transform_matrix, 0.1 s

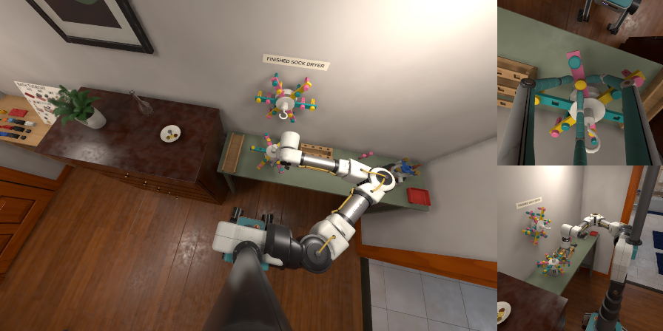R 466 -91 930, 8 1 -100, 21 98 2, 29, tips 0 -22 198, 18 10 199, -18 10 199. Base. Camera 63 5 1852, 35 8 -93, 21 -98 0
matrix: -0.975 0.207 0.075 0.466 0.208 0.978 0.005 -0.091 -0.073 0.021 -0.997 0.930; gripper: 0.029; thumb: 0.000 -0.022 0.198; index: 0.018 0.010 0.199; middle: -0.018 0.010 0.199
base: 0.000 0.000 0.000

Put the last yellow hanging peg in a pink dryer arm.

matrix: -0.980 0.182 0.076 0.476 0.182 0.983 0.000 -0.117 -0.075 0.014 -0.997 0.950; gripper: 0.035; thumb: 0.000 -0.025 0.199; index: 0.019 0.011 0.199; middle: -0.020 0.011 0.200
